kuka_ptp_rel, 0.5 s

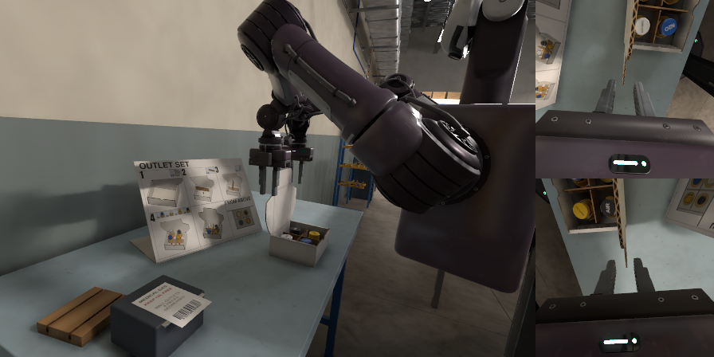R joints 128 11 -137 70 -71 49 -151, 584 -154 214, -4 -2 -100, 93 36 -5, 26. L joints 130 15 -120 90 -72 41 -89, 501 68 214, -4 -2 -100, -93 -35 4, 26. Torso joints 740. Base. Camera -32 621 391, 69 -70 -18, -70 -71 8

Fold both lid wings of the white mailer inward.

R: PTP_REL {A1 0.19, A2 0.43, A3 0.14, A4 0.63, A5 0.00, A6 -0.32, A7 0.15}
L: PTP_REL {A1 -0.15, A2 -0.27, A3 -0.02, A4 -0.37, A5 0.06, A6 0.02, A7 -0.04}
